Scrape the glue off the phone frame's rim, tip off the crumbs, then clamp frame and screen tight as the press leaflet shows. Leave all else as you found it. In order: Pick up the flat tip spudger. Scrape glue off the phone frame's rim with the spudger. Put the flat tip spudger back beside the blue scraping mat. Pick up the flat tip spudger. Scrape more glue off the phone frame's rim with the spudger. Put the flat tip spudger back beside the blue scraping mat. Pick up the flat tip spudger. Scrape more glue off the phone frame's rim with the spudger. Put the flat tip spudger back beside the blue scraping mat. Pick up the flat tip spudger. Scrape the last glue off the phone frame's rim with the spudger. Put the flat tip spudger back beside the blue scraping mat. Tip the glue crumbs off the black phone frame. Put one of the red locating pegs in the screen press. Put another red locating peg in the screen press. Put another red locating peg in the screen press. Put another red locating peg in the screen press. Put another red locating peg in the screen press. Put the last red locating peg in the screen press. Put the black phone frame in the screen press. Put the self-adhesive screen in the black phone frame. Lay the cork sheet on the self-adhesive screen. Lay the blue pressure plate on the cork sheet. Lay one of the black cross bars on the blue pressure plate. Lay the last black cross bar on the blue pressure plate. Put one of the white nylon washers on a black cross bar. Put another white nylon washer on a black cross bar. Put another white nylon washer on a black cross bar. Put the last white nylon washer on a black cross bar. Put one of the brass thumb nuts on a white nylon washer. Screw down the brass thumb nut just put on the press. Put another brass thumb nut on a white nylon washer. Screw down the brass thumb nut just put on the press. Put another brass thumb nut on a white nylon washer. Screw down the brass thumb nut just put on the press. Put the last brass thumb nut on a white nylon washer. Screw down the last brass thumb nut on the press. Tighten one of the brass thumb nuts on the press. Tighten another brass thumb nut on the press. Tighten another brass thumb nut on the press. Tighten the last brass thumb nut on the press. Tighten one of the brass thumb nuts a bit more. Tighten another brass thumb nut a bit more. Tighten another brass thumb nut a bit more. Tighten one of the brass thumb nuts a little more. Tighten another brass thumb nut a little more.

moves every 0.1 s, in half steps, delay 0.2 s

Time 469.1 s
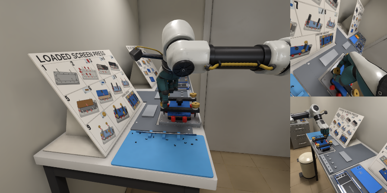C518 R513547370500600501491499600012t516528624i515565626m506545563r490543556l478542551e595505331

R517470495500450500500i500502500m500498508r500499505l500499503
R520476495500436500500m500499507r500499503l501499505
R524486494500428500500m500500505r500500502l501499504
R531490493500418500500m500500502r500500502
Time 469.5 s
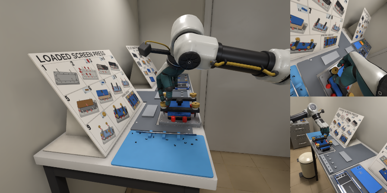C518 R515543370500600500468500595018t516524624i515571626m506543569r490541561l478540555e600515331

R540492490500408500500m500501502r500500502l500500502
R546492488500402500500r500500502l500500501
R547494486500400500500r500500502l500500501
R547496486500400500500r500500502
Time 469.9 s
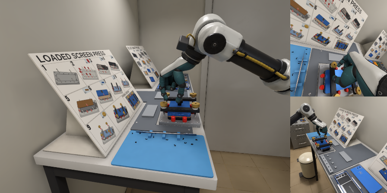C518 R521542369500600500421500561018t515523624i515571626m506543573r490541563l479539559e610530337

R549496488499398499500
R549496488499398499500r500499501
R547496489499398499500
R537502490499404499500
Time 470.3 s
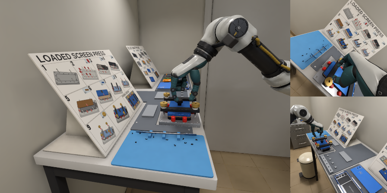C518 R531542366500600501400500494019t515523624i515570626m506544574r490541565l479539560e619536351

R526508493499414499500
R514516495497438500500
R507520499497460500500
R504514499499480499500
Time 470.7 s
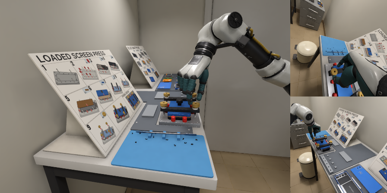C518 R538543364500600502427501432019t515523624i515570626m506544574r490540566l479539560e621532364

hold
hold
hold
R501498499
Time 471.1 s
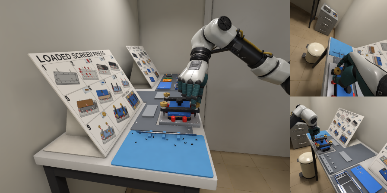C518 R539546364500600500441500419019t515523624i515570626m506544574r490540566l479539560e620530365

hold
R500498500
R500498500
hold
hold
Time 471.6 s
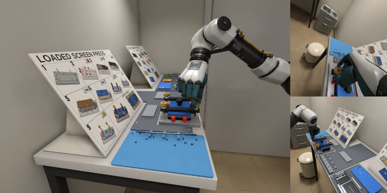C518 R539547365500600500441501419019t515523624i515570626m506544574r490540566l479539560e620530365

R503496497500502500500t500502501i500496500
R503496497500504500500t500504501i500494500
R501496499500506500500t500504500i500494500
R501496499500508500500t500506500i500495500
R501496499500518500500t500504499i501495499
